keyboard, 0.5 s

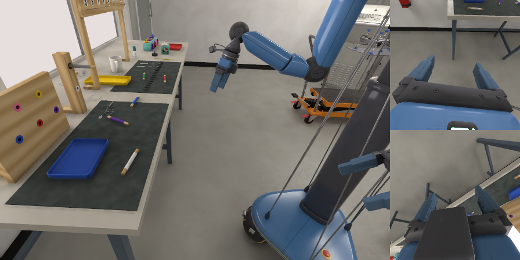R 111 338 812, -28 96 -8, -44 -20 -88, 94. L 364 331 283, -82 56 7, 16 11 98, 94. Base. Camera 489, 2 57 82, 100 -4 0

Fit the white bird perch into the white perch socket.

B 86 -70 2.5
